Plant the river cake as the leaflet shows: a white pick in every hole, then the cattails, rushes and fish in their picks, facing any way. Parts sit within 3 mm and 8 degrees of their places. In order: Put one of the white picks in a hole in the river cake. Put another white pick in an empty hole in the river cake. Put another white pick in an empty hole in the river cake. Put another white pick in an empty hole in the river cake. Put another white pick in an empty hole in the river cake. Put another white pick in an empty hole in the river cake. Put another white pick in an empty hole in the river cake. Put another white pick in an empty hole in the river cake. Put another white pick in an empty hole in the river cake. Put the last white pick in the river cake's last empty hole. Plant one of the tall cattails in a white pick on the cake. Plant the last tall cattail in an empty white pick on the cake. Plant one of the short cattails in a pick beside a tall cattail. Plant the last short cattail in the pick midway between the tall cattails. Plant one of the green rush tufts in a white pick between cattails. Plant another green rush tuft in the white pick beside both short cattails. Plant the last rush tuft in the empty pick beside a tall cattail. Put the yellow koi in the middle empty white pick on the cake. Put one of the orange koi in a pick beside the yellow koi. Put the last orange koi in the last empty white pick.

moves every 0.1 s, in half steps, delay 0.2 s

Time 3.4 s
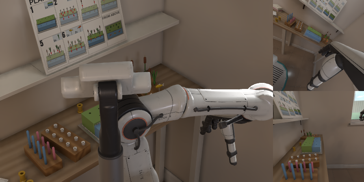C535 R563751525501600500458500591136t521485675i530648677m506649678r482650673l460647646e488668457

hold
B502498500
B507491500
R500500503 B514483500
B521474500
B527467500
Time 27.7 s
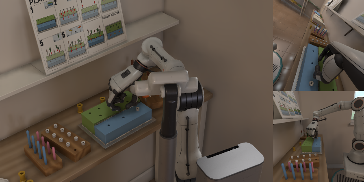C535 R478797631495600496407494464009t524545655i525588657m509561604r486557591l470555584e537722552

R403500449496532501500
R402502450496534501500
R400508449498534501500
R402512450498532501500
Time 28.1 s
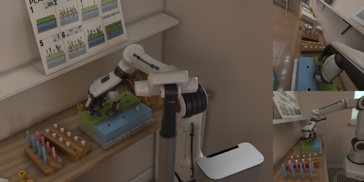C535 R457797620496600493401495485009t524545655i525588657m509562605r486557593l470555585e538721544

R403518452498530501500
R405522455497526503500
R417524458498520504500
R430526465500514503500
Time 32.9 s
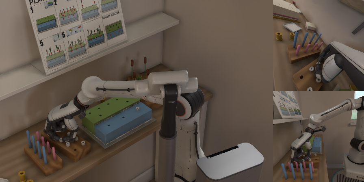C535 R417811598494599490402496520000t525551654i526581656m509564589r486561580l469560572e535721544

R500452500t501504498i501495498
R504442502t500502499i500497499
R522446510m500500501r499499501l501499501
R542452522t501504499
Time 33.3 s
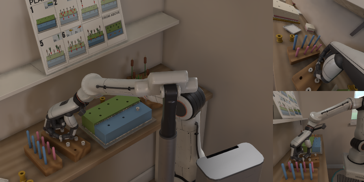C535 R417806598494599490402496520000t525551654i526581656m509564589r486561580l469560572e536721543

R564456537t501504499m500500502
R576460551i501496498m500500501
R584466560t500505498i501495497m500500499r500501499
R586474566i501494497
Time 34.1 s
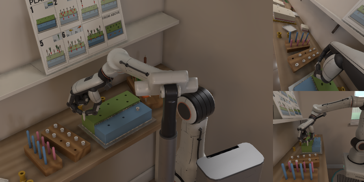C535 R443789616493599491402495520000t525551654i526581656m509564589r485561580l469559573e542721538

R585498574
R585500574
R584506573
R581510573
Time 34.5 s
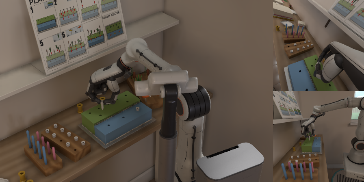C535 R461788632493599491402495520000t525551654i526581656m509564589r485561580l468560572e540721542

R571512563
R557512551
R541512536
R527510522
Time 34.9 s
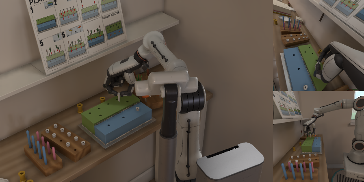C535 R478789647493599490402495520000t525551654i526581656m509564589r485561580l468560572e538722551

R513506512
Rt501505498i501495498r500501499
Rt501503499i501497499
Rm500500501r500500501l501499501
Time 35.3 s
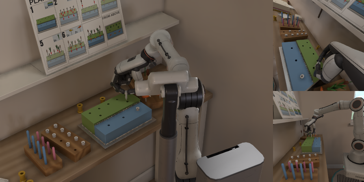C535 R484792653494599490402496520000t525551654i526581656m509564589r485561580l468560572e538723556

Rm500500502r500499502l501499502
hold
hold
R502498496
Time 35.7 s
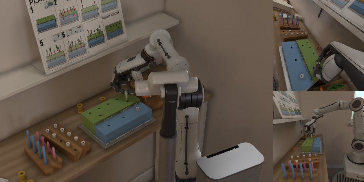C535 R484792653495599490402497520001t525550654i526581657m509564590r486561581l469559573e538723556

hold
R502498499
Rm500499501r500500501l501500501
hold
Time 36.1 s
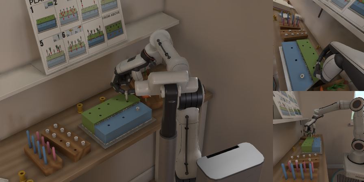C535 R484792653495599491402497520001t525550654i526581657m509564591r486560581l469559574e538722556

R505500496501500504500
R509506495504500507500
R510512494504502507500
R506520495
R502526499500500500500
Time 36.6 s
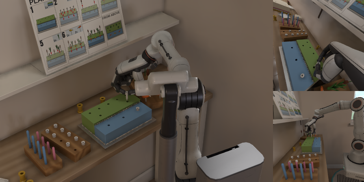C535 R485792653492599492402494520000t525550654i526581657m509563592r486560583l469559575e538722555

R500530500
R502528499
R502524499
R502518499
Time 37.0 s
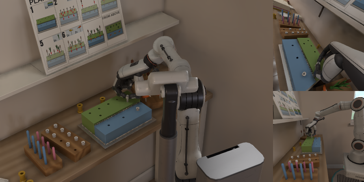C535 R485798652491599492402492521000t525550654i526581657m509563592r486560583l469559575e538722554

hold
hold
hold
Rt500501500i500498499
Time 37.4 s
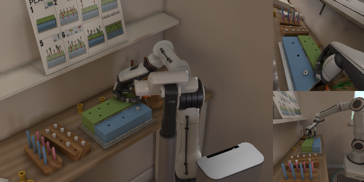C535 R485802652491599492402492521000t525550654i526581657m509563592r486560583l469559575e538722555

Rt499500500i500499500
Rt500499500i500501500
Rt500499500i500502500
Rt501498500i500503500
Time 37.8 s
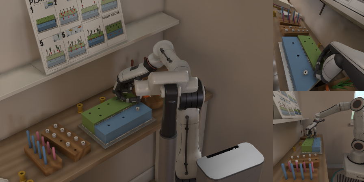C535 R485802652491599492402492521001t525549655i526581657m509563592r486560583l469559575e538722555

Rt501497500i500503500
Rt500495500i499505500m500499505r500498504l500498503
Rt499497500i499504499m500500508r500497505l501497504
Rt499499500m500500509r500499503l500499503
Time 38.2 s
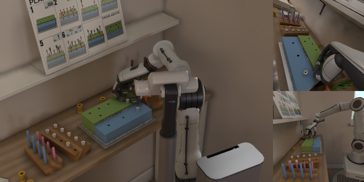C535 R485802652491599492402492521006t525547655i526585657m509563592r486560583l469559575e538722555

R502498499m499500507r500500503l500500502
Rr500500503l500500502
R502496499m500500503l501500502
Rm500500502r500500503l501500502
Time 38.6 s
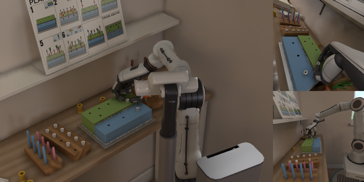C535 R485802652491599492402492521009t524545654i525589656m509562603r486558588l469557579e538722555

R499496498r500500503l501500502
R499490498r500500503l500500502
R497480497r500499502l500500502
R485474489r500499502l500500502
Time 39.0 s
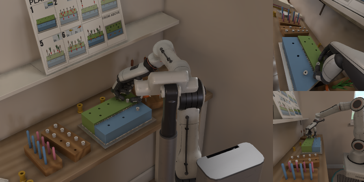C535 R485801652491599492402492521009t524545655i525589656m509561605r486558592l470556582e538722555

R463476479503498500500
R441480469504496499500l501499501
R422480462504494499500
R411484458507490499500
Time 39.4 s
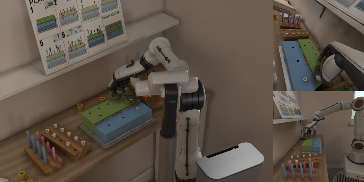C535 R480796649491599493402492520009t524545655i525589656m509561605r486557594l469556584e538722552

R407490459507488499500
R402494457510488499500
R402500457510488499500
R405504460510488499500
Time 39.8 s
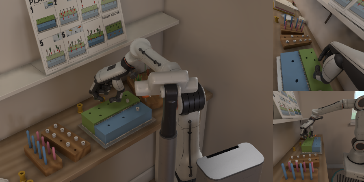C535 R460794641494600497401494512009t524545655i525589656m509561605r486557594l470555584e537722549

R404510462510486499500
R405514463510488502500
R406520465510488502500
R405524466508490501500
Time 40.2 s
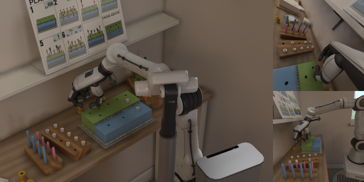C535 R439795632496600504400496502009t524545655i525589656m509561605r486557594l470555584e534722549

R407528469506492500500
R414532471504494502500
R432530477
R452522484
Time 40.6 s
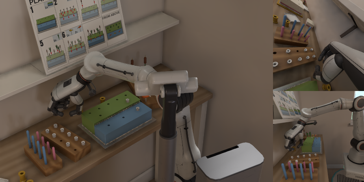C535 R418801625497600509400498495009t524545655i525589656m509561605r486557594l470555584e527723554

R468516491501500504500
R483510493
R496504498
hold
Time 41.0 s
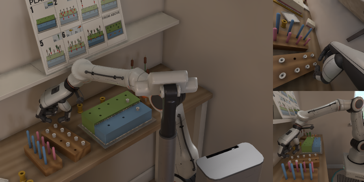C535 R408806622496599510400497494009t524545655i525589656m509561605r486557594l470555584e521725557

hold
hold
hold
hold
R504498502
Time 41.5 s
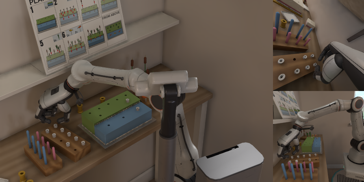C535 R408806622496599510400496494009t524545655i525589656m509561605r486557594l470555584e521725557

hold
hold
hold
R506510495
R508520491501500502500
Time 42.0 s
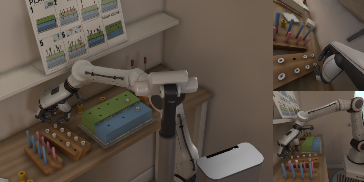C535 R408806622496599510400496494009t524545655i525589656m509561605r486557594l470555584e521725557

R506520492
R503512497
R503506500
hold
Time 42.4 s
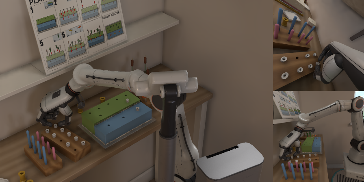C535 R409810621495599511400496494009t524545655i525589656m509561605r486557594l470555584e522725556

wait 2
Rt500502500i500497500
Rt500505500i500495500
R502500499
Ri501495500
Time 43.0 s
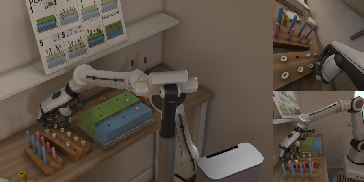C535 R409811621495599510400496494007t525546654i525588656m509561605r486557594l470555584e521725556

Rt500502500i501495500
Rt500497500
Rt500500499i500499499r500500499
Rt500504498i500498498m500500497r500501496l500501497
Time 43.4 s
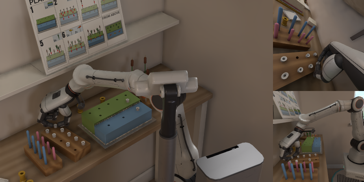C535 R408811621495599510400495494002t524550655i526583657m509561605r486557594l470555584e521725556

Rt501508497i500496498m500500495r500500496l501500496
R503500500i501495498r500500496l501501496
Rt501506498i501494498m500500495r500500496l501501496
R503500500t501506498m500500496r500500496
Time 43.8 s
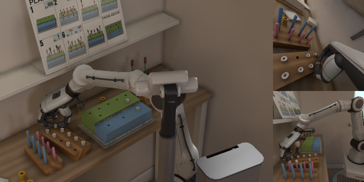C535 R408811621495599510400496494000t524550654i526582655m509562601r486557590l470556581e521725556

Rm500500496r500501496l500501497
Rm500500496r500501496l500501497
Ri501494498m500500496r499501496l500501497
Rm500500496r499501496l500501497
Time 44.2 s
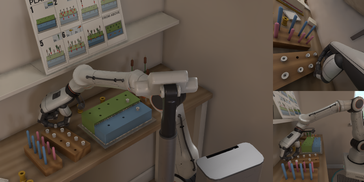C535 R408811621495599510400496494000t524551654i526582655m509562596r486558586l470557577e521725556

Rt501507497m500501496r499501497l500501497
hold
Rm500502498r500502498
hold
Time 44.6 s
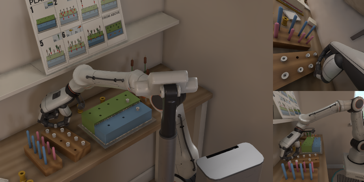C535 R408811621495599510400495494000t524551654i526581656m509562591r486559581l469559573e521725556

hold
R503486500
R503476500
R502468499501500502500
R503468497504500505500
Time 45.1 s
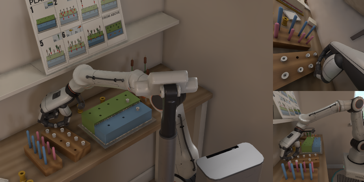C535 R409810621495599510400496494000t524551654i526581656m509564589r486560580l469559573e521725556

R508464493512500511500
R514462488519500516500
R529460488515500511500
R545460490
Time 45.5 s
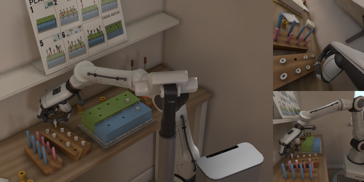C535 R409804621491599514400492494000t524551654i526581656m509564589r486560580l469559573e525723553

R565460496500498500500
R584458502
R594462511497494497500
R596472520496492495500
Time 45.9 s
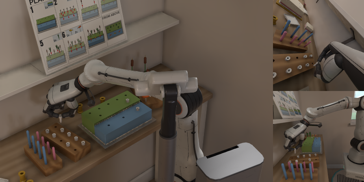C535 R417795619486597521401487493000t524551654i526581656m509564589r486560580l469559573e535721545

R596482531495490494500
R594488538493488492500
R592492548492486491500
R590496555492486491500t503506498r499501499l500501500
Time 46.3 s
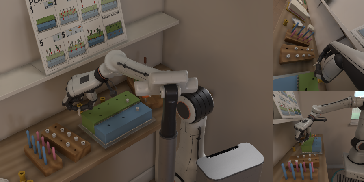C535 R437789623485597519402488488000t524551654i526581656m509564589r486560580l469559573e542721539

R585500561492486491500
R579504567494486490500
R571506576494488490500
R562506578493490492500
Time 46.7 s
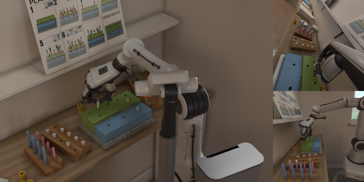C535 R456788634488598514403491478001t525551654i526581656m509564589r485561580l469560572e538721544

R550508573495492494500
R537510561498494494500
R524510546499496496500
R513508531
